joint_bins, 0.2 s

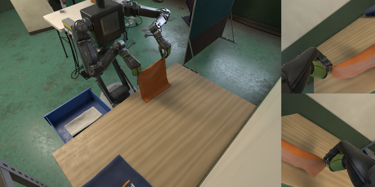R joints 37 14 -27 117 10 -98 37, 532 -110 1040, 21 11 -97, 98 -5 20, 0, tips 16 38 124, 22 52 126, 4 51 124, -13 47 121, -28 49 109. L joints 73 46 -73 115 38 -72 70, 543 134 1042, 20 -12 -97, -98 4 -21, 0, tips 15 -37 124, 20 -51 126, 5 -49 125, -13 -47 122, -28 -48 110. Torso joints 476. Base. Camera 1214 -682 1849, -50 42 -76, 68 73 -5

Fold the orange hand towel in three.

135 128 131 132 133 123 124 0 128 128 128 128 128 128 128 128 128 128 128 128 128 128 128 133 128 132 135 129 119 131 1 128 128 128 128 128 128 128 128 128 128 128 128 128 128 128 128 128 128 128
